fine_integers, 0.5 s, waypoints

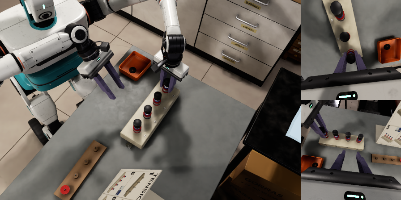R 439 66 157, 54 18 -82, 32 -95 0, 46. L 504 267 80, 0 0 -100, -98 -21 0, 29. Base. Camera 957 -275 1135, -36 36 -86, 63 77 6
43936,6568,15651,-28686,-4678,-9040,4561,50400,26725,8027,24434,-19730,9,2931,0,0,0

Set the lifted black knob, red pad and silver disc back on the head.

43936,6560,15657,-28686,-4675,-9042,4561,50373,26705,7818,24423,-19721,20,4031,-14,-3,0
